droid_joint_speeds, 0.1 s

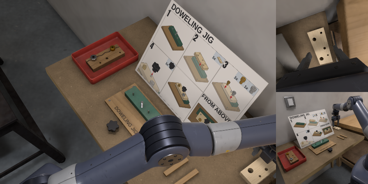R joints 30 62 34 0 84 -23, 614 -321 48, 1 1 -100, -14 -99 -1, 76. Torso joints 403. Base. Camera 29 -389 1055, 39 42 -82, 73 -68 0

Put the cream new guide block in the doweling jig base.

[-0.02, 0.09, 0.10, 0.00, -0.19, 0.02, 0.31, 0.001, 0.000, 0.000, 0.00]
